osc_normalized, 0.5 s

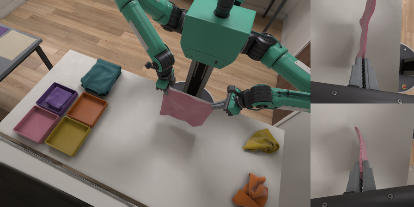R 470 -106 276, 1 17 -99, -100 1 0, 3. L 468 132 309, 0 -59 -80, -100 0 0, 3. Base. Camera 978 22 1049, -47 -17 -86, -40 91 4

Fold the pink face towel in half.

[0.012, 0.000, -0.040, 0.000, 0.000, 0.000, 0.94, 0.006, 0.004, -0.037, 0.000, 0.000, 0.000, 0.94, 0.000, 0.000, 0.000]
